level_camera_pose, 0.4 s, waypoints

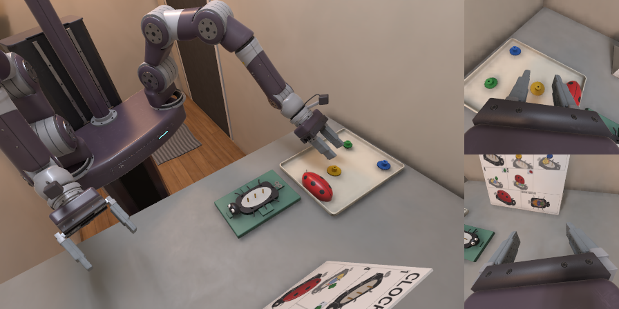R -316 480 261, 66 50 -56, -61 -9 -79, 94. L 232 567 570, 64 58 -50, -61 -1 -79, 46. Base. Camera 663, -9 69 72, 99 13 0
R421620315566550444439491421094 L558642393564558450439499421046 B500500500

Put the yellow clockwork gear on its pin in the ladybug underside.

R421622315 L558644393
